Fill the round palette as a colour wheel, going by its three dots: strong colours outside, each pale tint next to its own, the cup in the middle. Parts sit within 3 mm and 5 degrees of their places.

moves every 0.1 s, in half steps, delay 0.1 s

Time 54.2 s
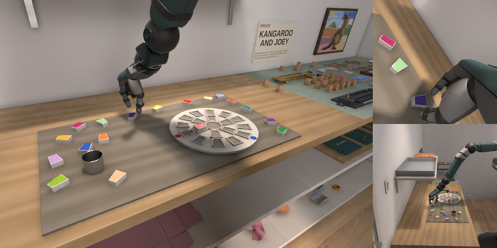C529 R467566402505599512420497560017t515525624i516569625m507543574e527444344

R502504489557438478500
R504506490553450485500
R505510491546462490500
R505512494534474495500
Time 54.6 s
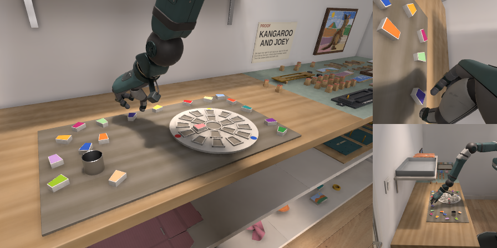C529 R467566401507586551402497518017t515525624i516569625m507543574e525444342

R503512497523484498500
R501508498511494499500
hold
R500500500500500500500
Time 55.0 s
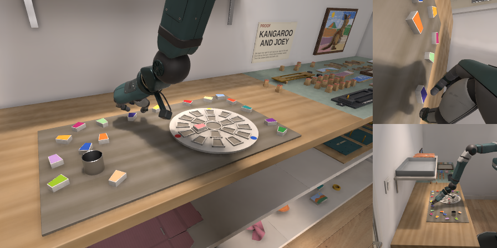C529 R468568401501575567400497505017t515525624i516569625m507543574e524448341

hold
hold
R487504499500498500500
R477510499502496501500
R483516498
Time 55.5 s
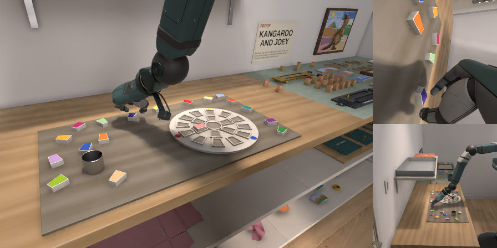C529 R466569401501574567400497504017t515525624i516569625m507543574e524449341

R494518500t500504500i500495500
R500514500
R500508500t500504500i500495500
Rt500504500i500495500
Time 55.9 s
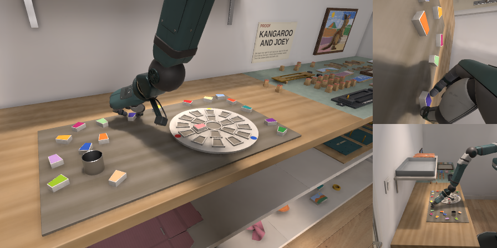C529 R465572401500574567400497503011t516528624i516565626m507543574e524453340

R500502500i500495500
Rt499503500i500495500
R500500500498500499500t500501500i500497499
R502500501489506501500t500505499i500495498m500500498
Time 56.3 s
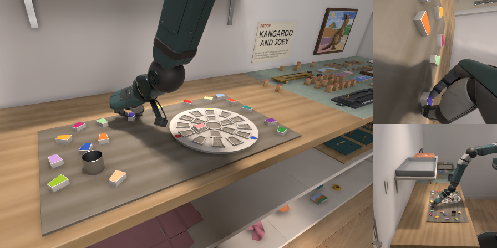C529 R465572401500574567400497503008t515529625i515562626m507543574e524454340

R499498504476516503500i501495498m500500497
R498496509457532507500t501507498i501494498
R498494511443548511500i501494499m500500497
R499496510439560518500m500500497
